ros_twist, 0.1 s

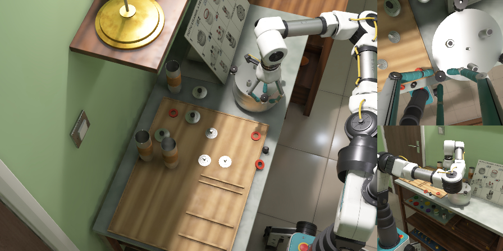R 376 -377 138, 0 0 -100, -76 -65 0, 37, tips 0 -25 199, 22 12 199, -22 13 199. Base. Camera 287 607 1747, 17 -44 -88, -96 -29 -4

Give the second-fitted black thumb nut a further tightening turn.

twist: {linear: {x: 0.002, y: -0.003, z: -0.007}, angular: {x: 0.00, y: 0.00, z: 0.00}}
gripper: {position: 0.025}
thumb: {thumb_x: 0.000, thumb_y: 0.000, thumb_z: 0.000}
index: {index_x: 0.000, index_y: 0.000, index_z: 0.000}
middle: {middle_x: 0.000, middle_y: 0.000, middle_z: 0.000}
cmd_vel: {linear: {x: 0.000, y: 0.000}, angular: {z: 0.00}}
